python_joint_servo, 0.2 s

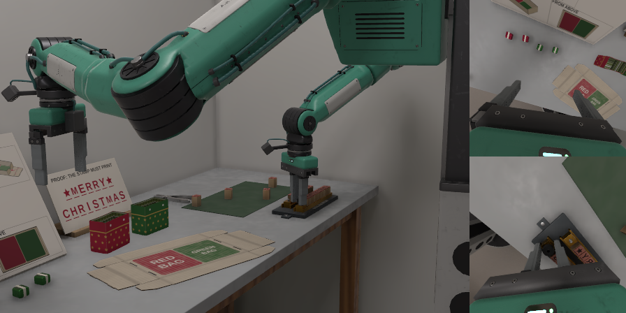R joints 11 64 -62 114 40 -63 6, 316 -348 44, 0 0 -100, 74 -67 0, 27. L joints 41 42 -46 94 56 -98 36, 593 303 234, 0 0 -100, 0 -100 0, 110. Torso joints 829. Base. Camera -117 1284 486, 35 -92 -19, -94 -35 -1
right.servo_j([0.184, 1.111, -1.084, 1.988, 0.694, -1.097, 0.112])
right.gripper.move(0.027)
left.servo_j([0.719, 0.731, -0.798, 1.646, 0.979, -1.712, 0.629])
left.gripper.move(0.110)
torso.move(0.829)
base.move(0.000, 0.000, 0.000)

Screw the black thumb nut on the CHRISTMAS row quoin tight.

right.servo_j([0.249, 1.126, -1.173, 1.994, 0.694, -1.073, -0.294])
right.gripper.move(0.037)
left.servo_j([0.719, 0.730, -0.798, 1.645, 0.979, -1.712, 0.628])
